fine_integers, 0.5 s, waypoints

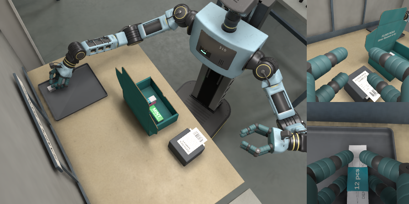R 710 -519 31, 70 -16 -69, -23 -97 0, 6, tips 19 -13 129, 19 9 128, -19 18 130, -19 -19 130. L 468 338 316, 54 -81 -24, -82 -57 8, 24, tips 19 20 131, 19 -20 131, -19 -20 131, -19 20 131. Base. Camera 938 280 1133, -39 -29 -87, -66 75 5
70955,-51949,3074,27920,-3204,11906,577,1857,-1251,12883,1857,945,12783,-1857,1841,13046,-1857,-1899,13039,46812,33787,31636,18733,-9020,13970,2411,1857,2026,13127,1857,-2004,13106,-1857,-2004,13106,-1857,2004,13106,0,0,0

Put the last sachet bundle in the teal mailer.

70886,-51927,6195,27918,-3214,11913,233,1857,-1169,12860,1857,764,12704,-1857,755,12676,-1857,-770,12658,46851,33832,31585,18735,-9018,13966,2399,1857,2083,13123,1857,-1966,13098,-1857,-1967,13098,-1857,1967,13098,-28,20,0
